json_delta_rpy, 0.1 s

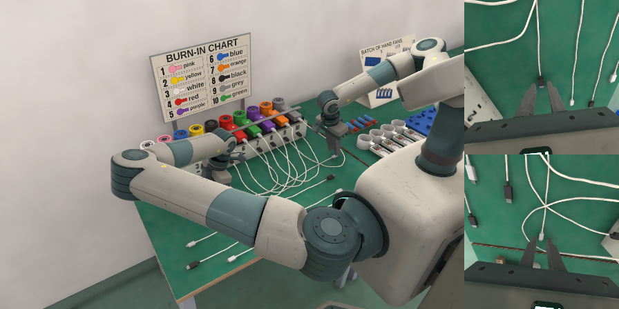R 554 -300 842, 0 -30 -95, 100 1 0, 25. L 557 280 837, 0 29 -96, -100 0 0, 29. Base. Camera -161 535 1657, 70 -35 -62, -49 -87 -5

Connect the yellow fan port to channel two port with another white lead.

{}
